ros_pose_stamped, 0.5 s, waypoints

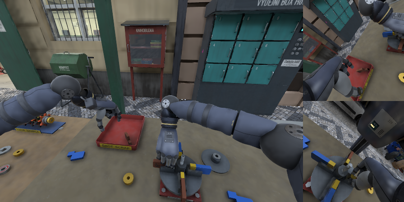R 427 57 917, 0 -1 -100, -98 -21 0, 1, tips 15 36 125, 16 60 126, 7 43 74, -10 41 66, -21 39 60. L 450 330 1013, 0 0 -100, -94 34 0, 44, tips 16 -6 125, 15 -87 126, 6 -44 74, -10 -40 66, -21 -39 60. Base. Camera 136 31 1342, 82 30 -48, 34 -94 0
right_pose: {position: {x: 0.4271, y: 0.0571, z: 0.9173}, orientation: {x: 0.777, y: -0.630, z: 0.006, w: 0.004}}
right_gripper: {position: 0.0008}
right_thumb: {thumb_x: 0.0150, thumb_y: 0.0357, thumb_z: 0.1251}
right_index: {index_x: 0.0156, index_y: 0.0597, index_z: 0.1258}
right_middle: {middle_x: 0.0067, middle_y: 0.0432, middle_z: 0.0737}
right_ring: {ring_x: -0.0098, ring_y: 0.0405, ring_z: 0.0659}
right_little: {little_x: -0.0211, little_y: 0.0389, little_z: 0.0596}
left_pose: {position: {x: 0.4499, y: 0.3304, z: 1.0131}, orientation: {x: 0.574, y: -0.819, z: 0.001, w: 0.000}}
left_gripper: {position: 0.0440}
left_thumb: {thumb_x: 0.0156, thumb_y: -0.0064, thumb_z: 0.1245}
left_index: {index_x: 0.0153, index_y: -0.0869, index_z: 0.1256}
left_middle: {middle_x: 0.0060, middle_y: -0.0438, middle_z: 0.0739}
left_ring: {ring_x: -0.0098, ring_y: -0.0401, ring_z: 0.0659}
left_little: {little_x: -0.0214, little_y: -0.0388, little_z: 0.0597}
base: {forward: 0.0000, left: 0.0000, turn_left: 0.000}

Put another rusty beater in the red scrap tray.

right_pose: {position: {x: 0.4278, y: 0.0563, z: 0.9396}, orientation: {x: 0.777, y: -0.630, z: 0.006, w: 0.004}}
right_gripper: {position: 0.0000}
right_thumb: {thumb_x: 0.0182, thumb_y: 0.0627, thumb_z: 0.1122}
right_index: {index_x: 0.0209, index_y: 0.0337, index_z: 0.1129}
right_middle: {middle_x: 0.0068, middle_y: 0.0433, middle_z: 0.0682}
right_ring: {ring_x: -0.0098, ring_y: 0.0404, ring_z: 0.0605}
right_little: {little_x: -0.0201, little_y: 0.0395, little_z: 0.0549}
left_pose: {position: {x: 0.4471, y: 0.3084, z: 1.0106}, orientation: {x: 0.595, y: -0.804, z: -0.003, w: -0.001}}
left_gripper: {position: 0.0277}
left_thumb: {thumb_x: 0.0156, thumb_y: -0.0174, thumb_z: 0.1245}
left_index: {index_x: 0.0153, index_y: -0.0759, index_z: 0.1256}
left_middle: {middle_x: 0.0060, middle_y: -0.0439, middle_z: 0.0739}
left_ring: {ring_x: -0.0099, ring_y: -0.0402, ring_z: 0.0656}
left_little: {little_x: -0.0209, little_y: -0.0388, little_z: 0.0595}
base: {forward: 0.0001, left: 0.0000, turn_left: 0.000}
